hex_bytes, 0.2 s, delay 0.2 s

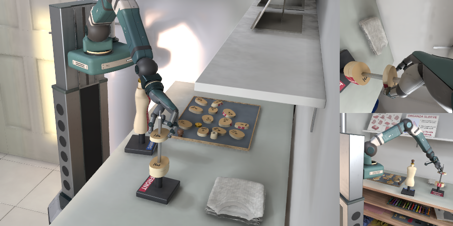R -10 627 1208, -24 77 -59, 91 -2 -41, 36, tips 16 11 125, 15 79 125, 6 44 69. Base. Camera 861, 1 42 91, 100 -3 0

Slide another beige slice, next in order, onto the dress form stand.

8F57F7919800800800C83800800800800800800800800800800800800
